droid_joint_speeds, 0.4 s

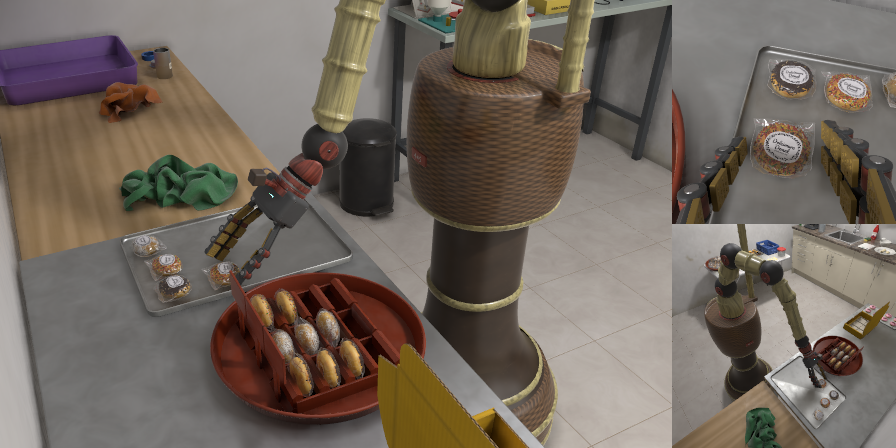R joints -21 27 59 72 36 -26 149, 717 187 37, 71 0 -71, 15 -97 16, 72. Torso joints 342. Base. Camera 980 1226 778, -36 -77 -53, -90 43 -1

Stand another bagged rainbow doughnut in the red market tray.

[0.00, 0.03, 0.01, -0.03, -0.02, -0.01, 0.02, 0.47, 0.000, 0.000, 0.000, 0.000]
